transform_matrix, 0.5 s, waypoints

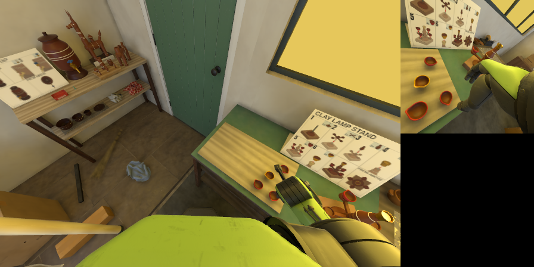R 232 -365 972, 1 1 -100, 2 -100 -1, 61, tips 15 9 125, 24 85 125, 6 84 125, -10 40 66. Base. Camera 122 2 1585, 56 2 -83, 3 -100 0
matrix: 1.000 0.020 0.014 0.232 0.020 -1.000 0.014 -0.365 0.014 -0.014 -1.000 0.972; gripper: 0.061; thumb: 0.015 0.009 0.125; index: 0.024 0.085 0.125; middle: 0.006 0.084 0.125; ring: -0.010 0.040 0.066
base: 0.000 0.000 0.000

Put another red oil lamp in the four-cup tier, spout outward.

matrix: 1.000 0.010 0.014 0.234 0.010 -1.000 0.017 -0.365 0.014 -0.017 -1.000 0.914
